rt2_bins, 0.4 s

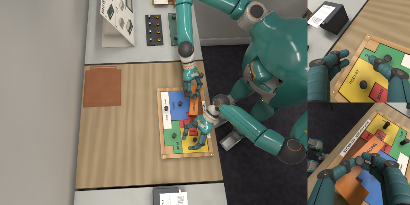R 420 -127 82, 11 66 -75, 97 8 21, 10, tips 0 -14 145, 12 14 147, -12 11 146. L 595 54 97, 69 16 -71, 0 -97 -22, 40, tips 0 29 146, 12 -28 147, -12 -28 147. Base. Camera 899 208 1158, -24 -35 -91, -84 54 2

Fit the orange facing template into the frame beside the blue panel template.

0 118 138 109 128 128 163 255 128 128 128 128 128 128 128 128 128 128 128 128 128 128 128 173 128 128 128 128 128 128 128 128 128 128 128 128
